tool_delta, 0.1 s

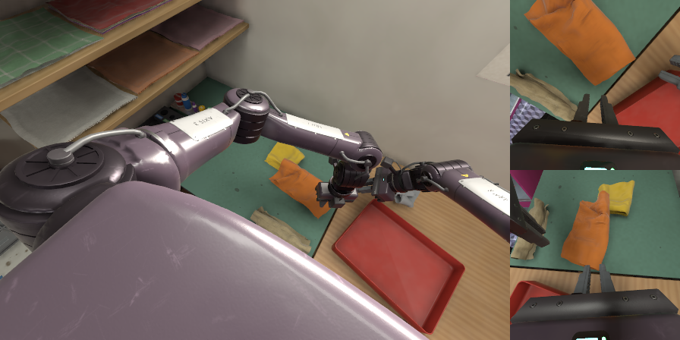R 366 673 322, -54 81 25, 42 0 91, 16. L 245 671 258, 0 100 0, 100 0 -3, 20. Base. Head 35 59. Camera 801, 0 86 51, 100 0 0

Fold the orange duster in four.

R486500519500500500500 L501499523 B500500500
